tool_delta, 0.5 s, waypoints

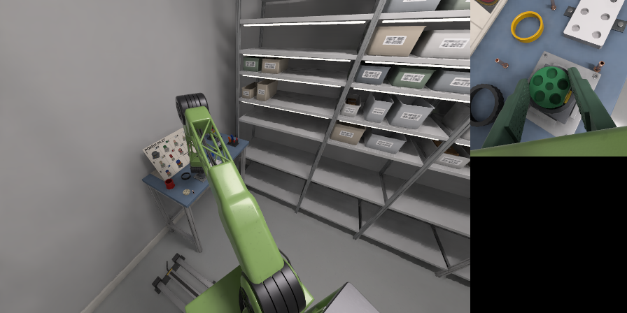R -271 877 959, -10 72 69, 99 0 14, 51. Base. Camera 939, 0 61 79, 100 0 0

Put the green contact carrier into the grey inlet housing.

R497500503501500499490 B500500500
